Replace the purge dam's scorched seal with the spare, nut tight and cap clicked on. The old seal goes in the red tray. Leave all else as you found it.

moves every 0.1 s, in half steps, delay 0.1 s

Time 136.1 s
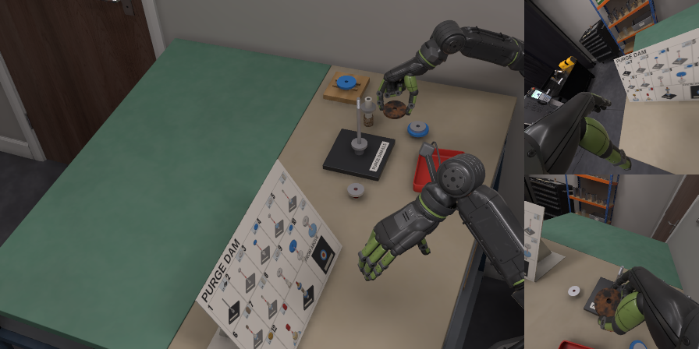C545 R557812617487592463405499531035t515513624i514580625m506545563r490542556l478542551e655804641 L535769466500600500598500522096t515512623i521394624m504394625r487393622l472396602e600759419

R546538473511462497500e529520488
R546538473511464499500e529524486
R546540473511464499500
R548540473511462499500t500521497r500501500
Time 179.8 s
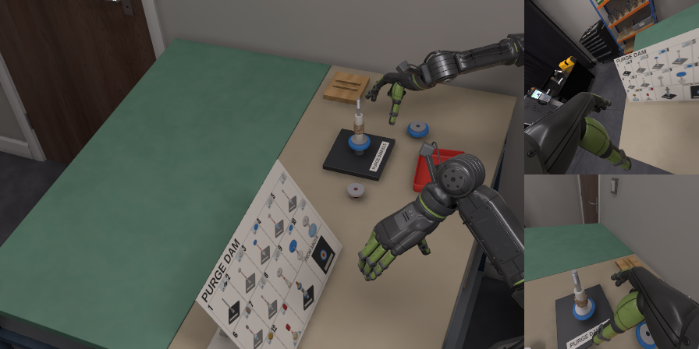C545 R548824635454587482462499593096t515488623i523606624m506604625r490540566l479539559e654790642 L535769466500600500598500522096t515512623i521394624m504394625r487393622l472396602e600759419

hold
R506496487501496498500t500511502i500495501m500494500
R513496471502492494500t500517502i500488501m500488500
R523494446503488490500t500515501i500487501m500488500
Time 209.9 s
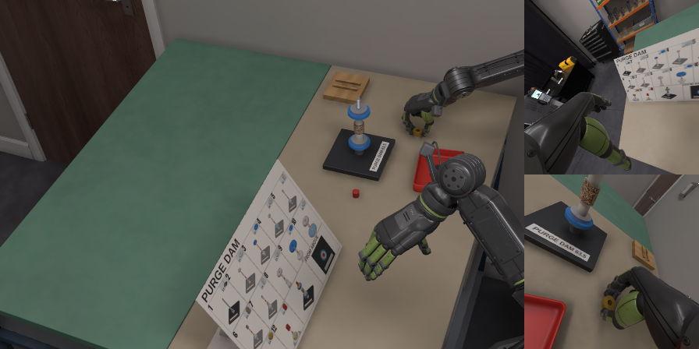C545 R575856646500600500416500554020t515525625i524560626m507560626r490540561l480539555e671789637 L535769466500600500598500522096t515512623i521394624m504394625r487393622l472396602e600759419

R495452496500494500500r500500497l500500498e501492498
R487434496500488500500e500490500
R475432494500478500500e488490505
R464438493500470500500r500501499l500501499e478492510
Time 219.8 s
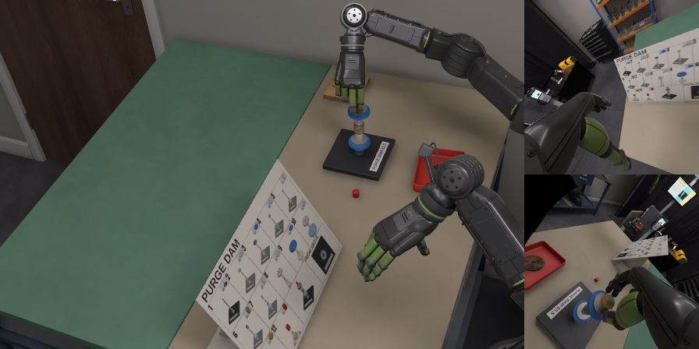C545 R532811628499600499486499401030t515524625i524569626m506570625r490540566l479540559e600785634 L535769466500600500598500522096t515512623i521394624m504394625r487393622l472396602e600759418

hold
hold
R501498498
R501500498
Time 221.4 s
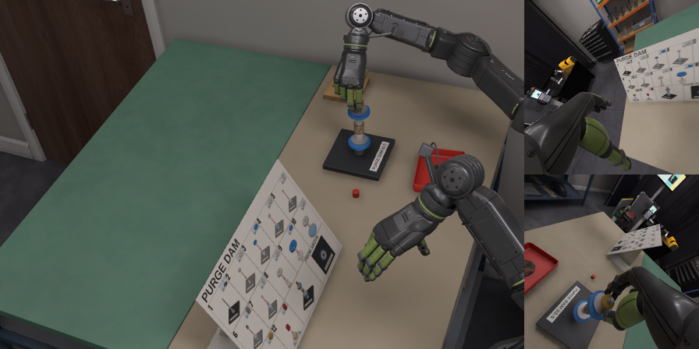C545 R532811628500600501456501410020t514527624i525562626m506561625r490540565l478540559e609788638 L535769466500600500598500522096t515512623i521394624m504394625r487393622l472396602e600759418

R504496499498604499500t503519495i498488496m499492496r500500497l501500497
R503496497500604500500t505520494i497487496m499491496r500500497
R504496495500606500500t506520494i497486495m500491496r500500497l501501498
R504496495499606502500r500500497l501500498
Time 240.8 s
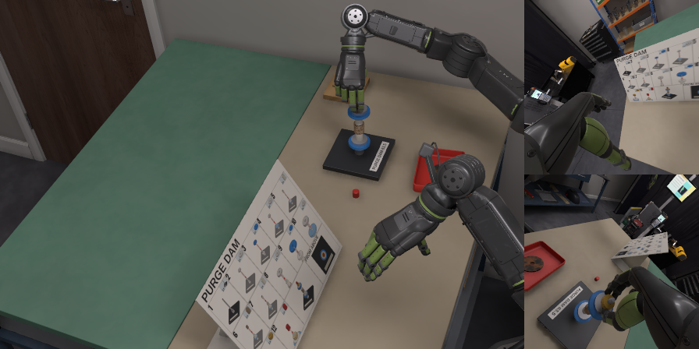C545 R532811628500600501464501407020t514526624i524562626m506560625r490540566l478539559e604786636 L535769466500600500598500522096t515512623i521394624m504394625r487393622l472396602e600759419

R506494500500600500500t502520494i498487496m499492495
R506494500500606500500t503519495m499491496r500500497l501501497
R505494497499606502500t505518495i497487496r500500497
R505494497499604502500t506517495r500500497l500500498
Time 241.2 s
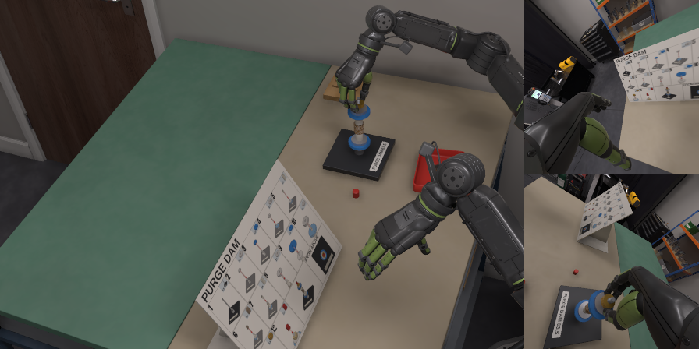C545 R532812628501600501414501450017t512528623i524562626m505559625r490540562l479540556e621791642 L535769466500600500598500522096t515512623i521394624m504394625r487393622l472396602e600759418

R504494495499604502500r500500497l500500498
R504494495500606500500r500500497l500500498
R504494495500606500500
R502496492500604500500t506517495i498486495r500501498l500501498
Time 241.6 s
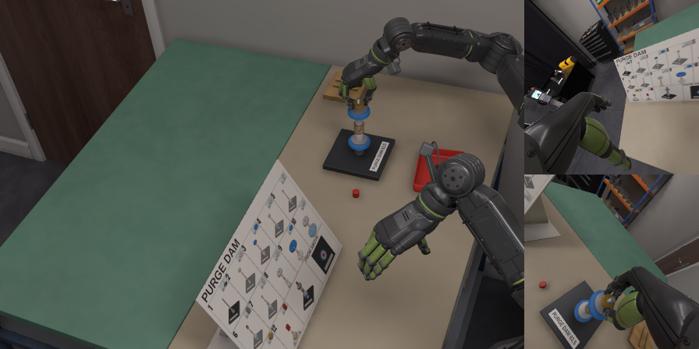C545 R532812628501600500406501534017t513528623i524562626m505559625r490540559l479540553e624792643 L535769466500600500598500522096t515512623i521394624m504394625r487393622l472396602e600759418

R502496492500604500500
R500496492500604500500
R500496492501604498500r500501499l500501499e420480475 Le499500502
R499496491501598498500e421476471
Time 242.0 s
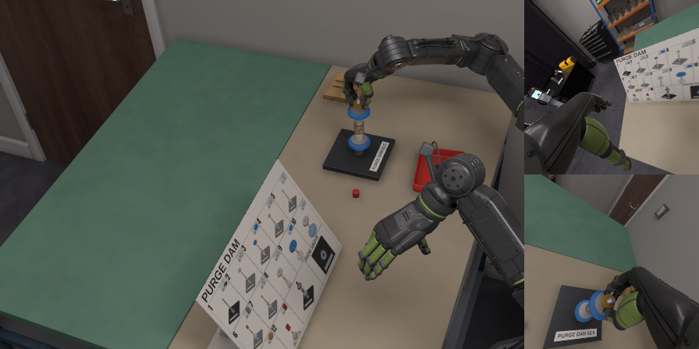C545 R533811629500600499456501590017t512528623i525561626m505559625r490541557l478541552e611789639 L535769466500600500598500522096t515512623i521394624m504394625r487393622l472396602e600759418

R499494491503562499500
Rt508518495r499501499
hold
hold
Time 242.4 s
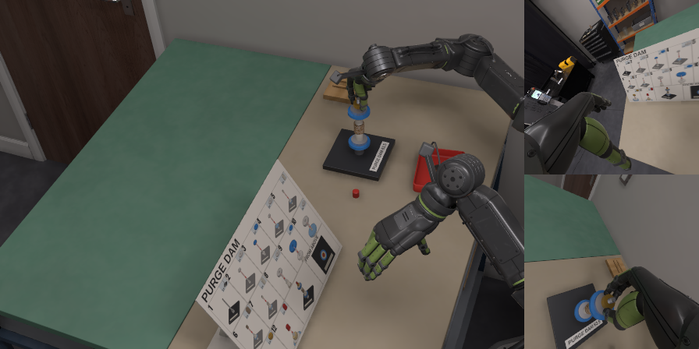C545 R533811628501600500473500596017t512528624i525561626m505559625r490542556l478542551e605787637 L535769466500600500598500522096t515512623i521394624m504394625r487393622l472396602e600759419

Rt504509498i498493498m500496498
Rt499500500i500499500m500500501r501500500
Rt499498500i500502500m500502500
R498496493499490502500t500496500i500504500m500504500
R497496495499454502500t502494500i500508499m500508499r500499502l500499501
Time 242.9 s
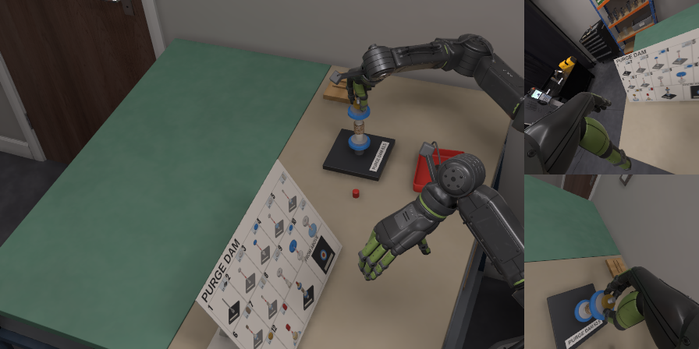C545 R532811628500600500470500595023t511525624i525564626m505564626r491542556l478542551e605787637 L535769466500600500598500522096t515512623i521394624m504394625r487393622l472396602e600759418

R501496496500416500500t503496500i499507499m501507499r500497503l500500503
R504496499500400500500t502501500i499503499m501505499r499499506l500499504
R506496500499396502500i499500500m501501500l500499502
R504496499499396502500t501502500r500500503l501498504
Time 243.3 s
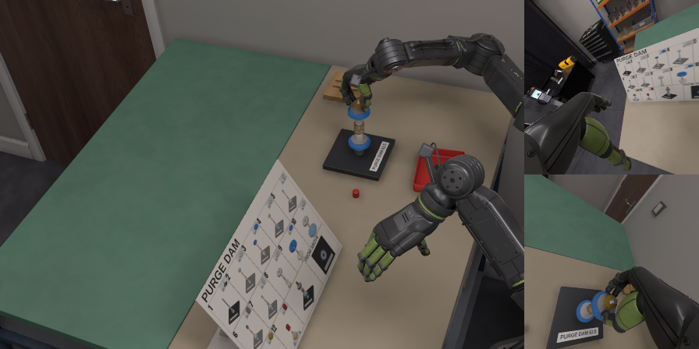C545 R532811627501600500423501563032t514523624i524570625m506570625r490540561l478541555e619791641 L535769466500600500598500522096t515512623i521394624m504394625r487393622l472396602e600759419

R503496499499396502500t501501501r500500502
R501496498499394502500r500500502l501499504
R501496498499394502500r500500502l500500502
R503496499499396502500r500500502
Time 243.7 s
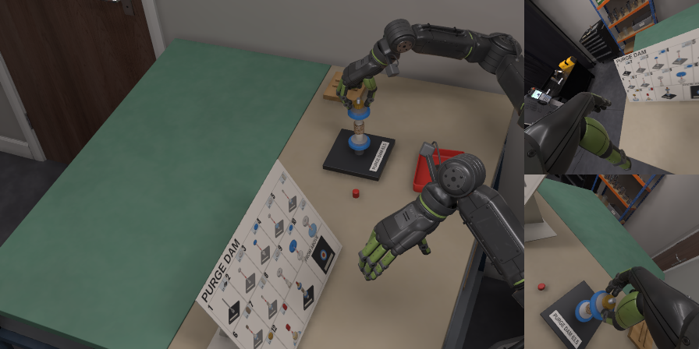C545 R532811628501600501400501491030t515524625i524569625m506570625r490540564l479539559e624792643 L535769466500600500598500522096t515512623i521394624m504394625r487393622l472396602e600759419

R503498499499396502500
R503498499499396502500
R501498498499396502500
R501498498499396502500e410472468
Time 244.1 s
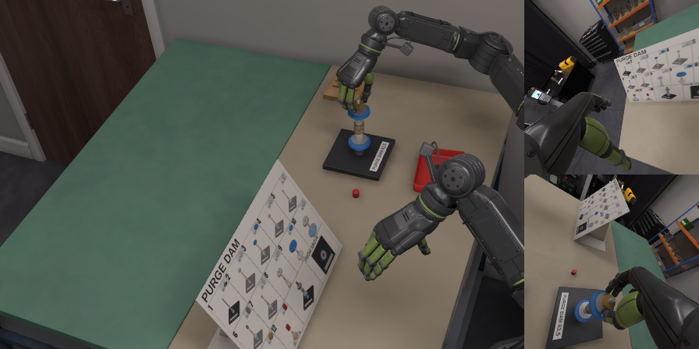C545 R532811628500600500443500418030t515525625i524569625m506570625r490540566l478539559e612789639 L535769466500600500598500522096t515512623i521394624m504394625r487393622l472396602e600759419

R501498496499402502500
R503496497500440500500
R505498497501478498500
hold
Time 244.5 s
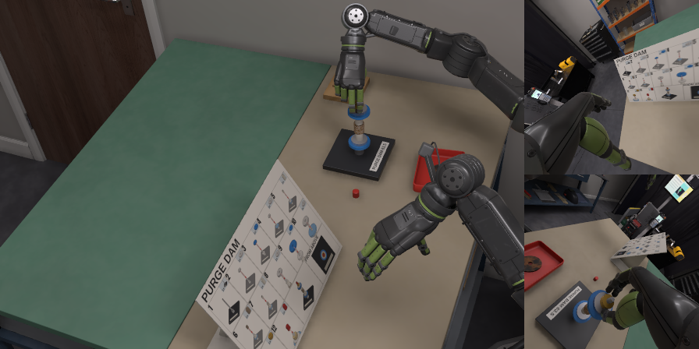C545 R532811628500600499486499401030t515524625i524569625m506570625r490540566l478539559e600785634 L535770466500600500598500522096t515512623i521394624m504394625r487393622l472396602e600759418

hold
hold
hold
Rt500506500i500495500m500496500
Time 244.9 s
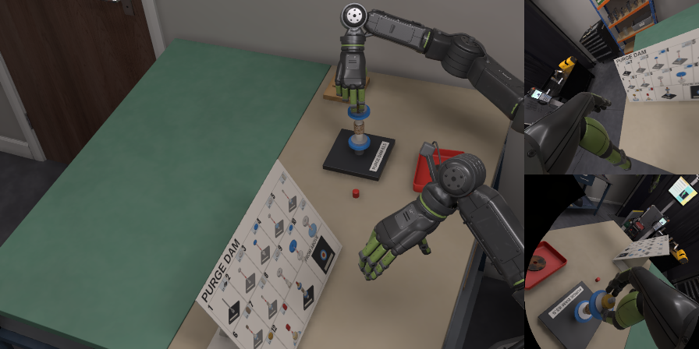C545 R532811628500600499486499401030t515524625i524569625m506570625r490540566l478539559e600785634 L535769466500600500598500522096t515512623i521394624m504394625r487393622l472396602e600759418

R503498497502502501500
Rt500501500i500495500m500496500
R503498497500508500500i500495500m500496500
R503498499500544500500i500495500m500496500
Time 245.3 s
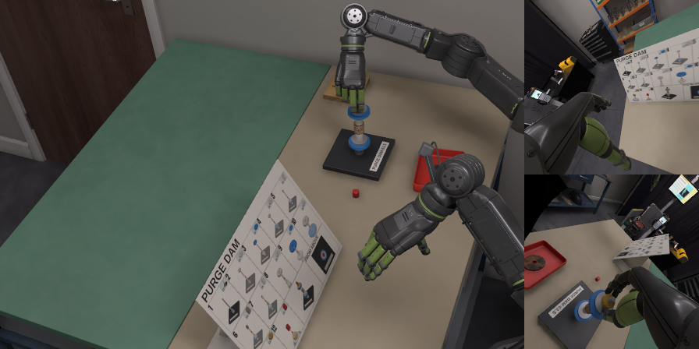C545 R532811628500600500485500401024t514526625i524564625m506565625r490540566l478539559e601785634 L535769466500600500598500522096t515512623i521394624m504394625r487393622l472396602e600759418

R503498499500582500500i500499500m500496500
R504496499500600500500m500496500
R504496499500606500500m500495500e582524526
R504496499499606502500t501508498i499495499m500498499
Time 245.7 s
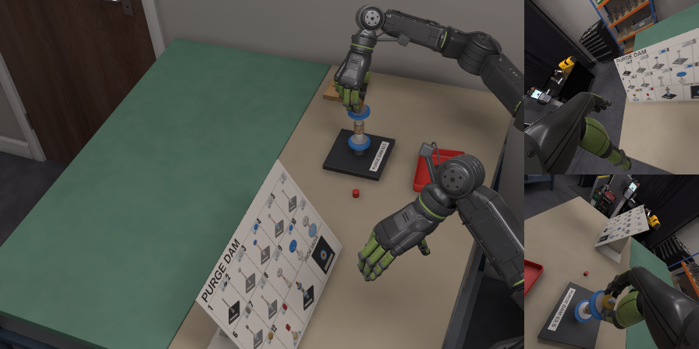C545 R532812628501600500425501434022t514525625i524563626m506562626r490540566l478539559e618790641 L535769466500600500598500522096t515512623i521394624m504394625r487393622l472396602e600759418

R503496499499604502500t502516496i499492498m499494497r500501498l500501498e551522510 Le499500504
R503496499500604500500t503523493i498489496m499490494r500500497l501500497
R503494499500604500500t503523493i498488496m499488494r500500497l501501497
R503494497502604501500r500500497l501501498
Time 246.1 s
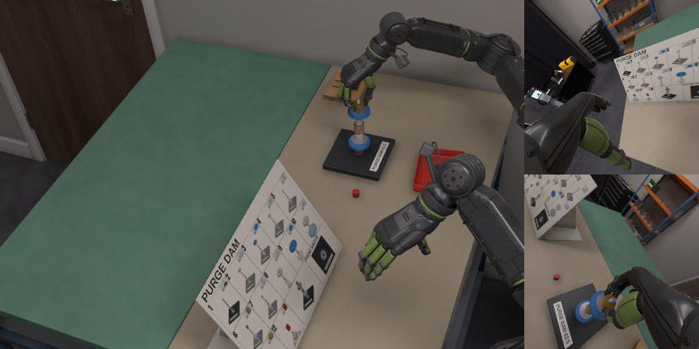C545 R532812628501600500400501505018t514528624i524561625m506561625r490540563l479539557e625793643 L535769466500600500598500522096t515512623i521394624m504394625r487393622l472396602e600759419

R501494496502604501500m500489495r500500497l501500498
R501494496500604500500r500500497l500500498
R501494496500604500500r500500497l500500498
R501496496500604500500
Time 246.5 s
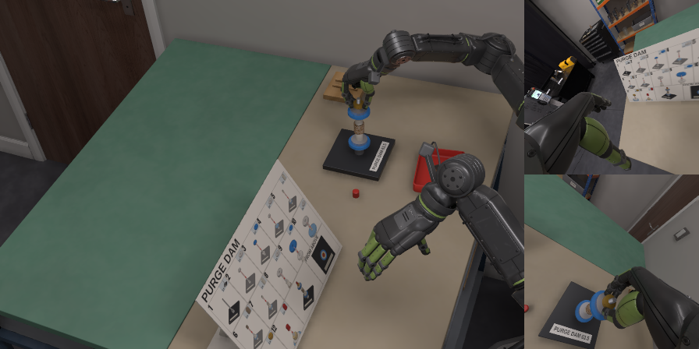C545 R532812628500600500425500567018t514528624i524561625m506562625r490540560l479540554e615790640 L535769466500600500598500522096t515512623i521394624m504394625r487393622l472396602e600759418

R502496494500598500500r500501497l500501498
R502496494501562498500
R502494494501522498500
Rt506522493r499501499l500501499
